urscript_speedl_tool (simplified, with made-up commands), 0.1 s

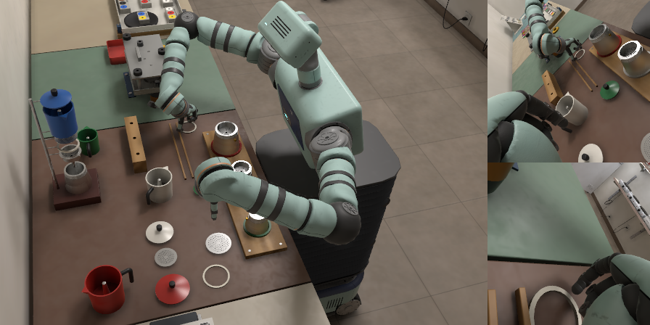R -143 1168 1347, 0 100 0, 55 0 83, 37, tips 13 6 95, 12 73 96, 6 37 62. L -46 921 793, 0 100 0, 36 0 -93, 52, tips 13 5 104, 12 -84 105, 5 -37 62. Base. Camera 1177, 3 70 71, 100 -4 0

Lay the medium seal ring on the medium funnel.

right: speedl(in_tool([-0.009, 0.001, 0.015, 0.00, 0.00, 0.00]), a=5)
right: rq_move(140)
right: set_thumb([0.000, 0.000, 0.000])
right: set_index([0.000, 0.000, 0.000])
right: set_middle([0.000, 0.000, 0.000])
left: speedl(in_tool([0.000, 0.000, 0.000, 0.00, 0.00, 0.00]), a=5)
left: rq_move(90)
left: set_thumb([0.000, 0.000, 0.000])
left: set_index([0.000, 0.000, 0.000])
left: set_middle([0.000, 0.000, 0.000])
set_base([0.000, 0.000, 0.00])
